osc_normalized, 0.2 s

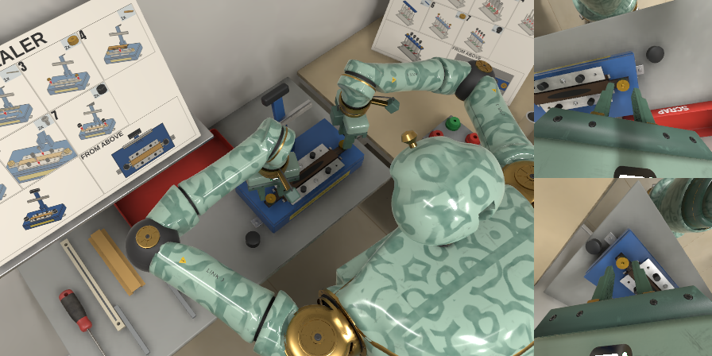R 451 -138 106, 0 0 -100, -91 41 0, 32. L 424 95 106, 0 0 -100, 32 95 0, 32. Base. Camera 1 392 1096, 41 -27 -87, -55 -83 1

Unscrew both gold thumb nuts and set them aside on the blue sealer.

[0.002, -0.003, -0.017, -0.003, 0.000, -0.029, 0.43, 0.002, 0.000, -0.020, 0.000, 0.000, 0.000, 0.42, 0.000, 0.000, 0.000]
